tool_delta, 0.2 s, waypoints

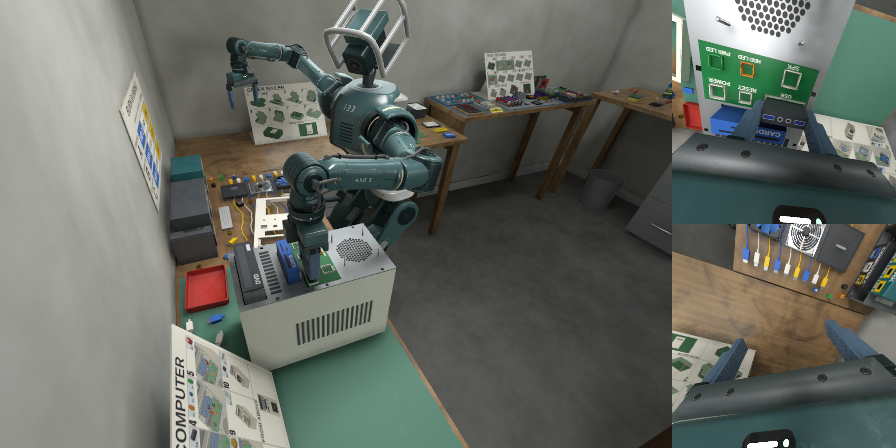R -374 438 1412, 0 100 1, -62 0 -79, 110. L -46 483 500, 1 100 0, 37 0 -93, 55. Base. Camera 759, 1 60 80, 100 -2 0

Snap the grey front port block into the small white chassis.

R500500500 L499500514500500500491 B500500500
